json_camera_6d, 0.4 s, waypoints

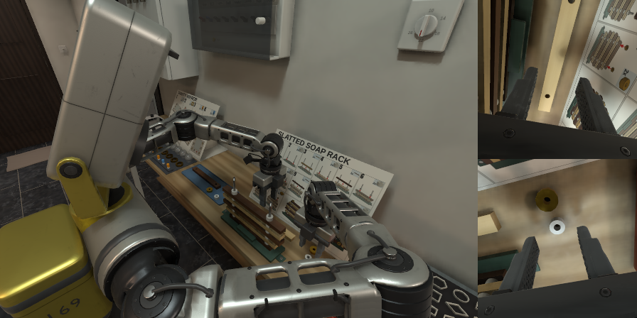R 211 263 693, 2 85 52, 66 39 -65, 44. L 101 138 806, 2 85 52, 75 -36 56, 44. Base. Camera 1425, -1 -85 -52
{"right": {"position": [0.211, 0.263, 0.693], "rotation": [0.754, -0.355, 0.553, 0.657, 0.387, -0.647], "gripper": 0.044}, "left": {"position": [0.101, 0.138, 0.806], "rotation": [-0.664, -0.379, 0.645, 0.748, -0.358, 0.559], "gripper": 0.044}, "base": [0.000, 0.000, 0.000]}

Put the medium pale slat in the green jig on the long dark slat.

{"right": {"position": [0.211, 0.263, 0.693], "rotation": [0.754, -0.354, 0.553, 0.657, 0.388, -0.647], "gripper": 0.044}, "left": {"position": [0.103, 0.214, 0.852], "rotation": [-0.656, -0.383, 0.650, 0.754, -0.353, 0.553], "gripper": 0.044}, "base": [0.000, 0.000, 0.000]}
